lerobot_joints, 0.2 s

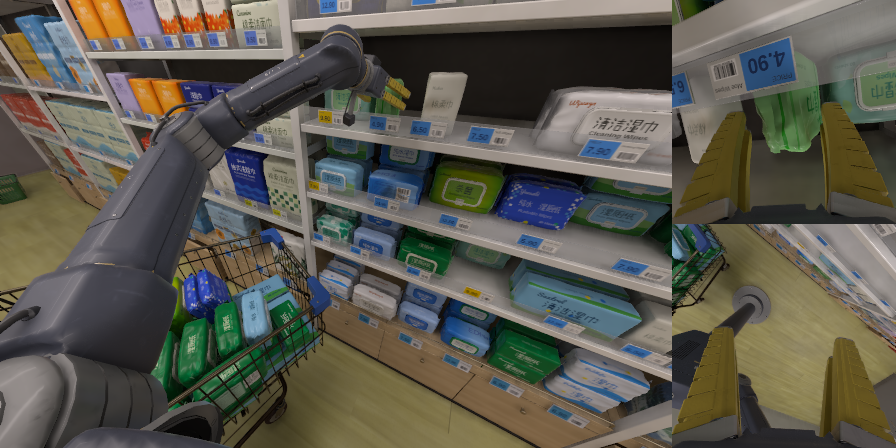R joints 152 26 -124 74 -89 135 143, 514 -228 1511, 0 0 -100, 42 -91 0, 110. L joints 102 40 -75 90 76 -69 58, 818 211 1408, 90 -22 -37, 27 96 8, 89. Camera 99 37 1500, 73 34 -60, 42 -91 0
{"right_j1.pos": 152.4, "right_j2.pos": 26.2, "right_j3.pos": -124.4, "right_j4.pos": 73.9, "right_j5.pos": -89.3, "right_j6.pos": 135.0, "right_j7.pos": 142.8, "right_grip.pos": 100, "left_j1.pos": 102.2, "left_j2.pos": 39.7, "left_j3.pos": -74.8, "left_j4.pos": 89.9, "left_j5.pos": 75.5, "left_j6.pos": -69.5, "left_j7.pos": 57.6, "left_grip.pos": 81}

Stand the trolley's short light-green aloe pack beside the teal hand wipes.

{"right_j1.pos": 152.5, "right_j2.pos": 26.2, "right_j3.pos": -124.4, "right_j4.pos": 73.9, "right_j5.pos": -89.3, "right_j6.pos": 135.0, "right_j7.pos": 142.8, "right_grip.pos": 100, "left_j1.pos": 103.2, "left_j2.pos": 41.2, "left_j3.pos": -74.6, "left_j4.pos": 92.6, "left_j5.pos": 76.7, "left_j6.pos": -71.2, "left_j7.pos": 59.1, "left_grip.pos": 80}
